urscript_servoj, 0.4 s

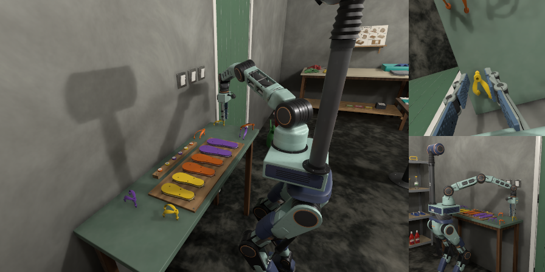R joints 35 64 -18 48 17 70 132, 525 -454 64, -1 1 -100, 3 100 1, 34. Torso joints 346. Base. Camera -40 858 612, 44 -78 -44, -88 -47 -6
servoj([0.6175, 1.1235, -0.3154, 0.8391, 0.3018, 1.2303, 2.3024])
rq_move(192)
set_torso([0.346])
set_base([0.000, 0.000, 0.0000])

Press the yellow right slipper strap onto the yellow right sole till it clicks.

servoj([0.6169, 1.1279, -0.3144, 0.8458, 0.3035, 1.2139, 2.3022])
set_base([0.000, 0.000, -0.0001])
